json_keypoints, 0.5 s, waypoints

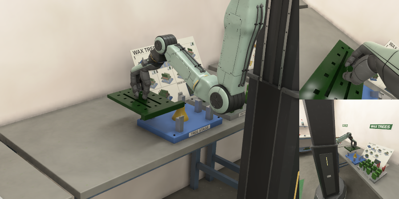R 174 -474 143, -1 3 -100, 19 -98 -3, 18, tips 20 36 149, 28 73 150, 4 73 150, -16 67 146. Base. Camera 1060 1113 863, -47 -80 -38, -87 50 2
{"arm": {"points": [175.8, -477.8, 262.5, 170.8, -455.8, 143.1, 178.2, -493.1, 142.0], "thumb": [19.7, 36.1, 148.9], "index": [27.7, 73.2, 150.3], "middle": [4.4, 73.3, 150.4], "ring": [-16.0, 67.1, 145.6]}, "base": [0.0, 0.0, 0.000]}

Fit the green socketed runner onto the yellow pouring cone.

{"arm": {"points": [138.3, -474.2, 264.8, 140.3, -457.8, 145.4, 136.3, -480.5, 144.5], "thumb": [22.0, 62.8, 139.8], "index": [26.6, 57.8, 145.1], "middle": [5.3, 65.5, 147.1]}, "base": [0.1, 0.0, 0.000]}
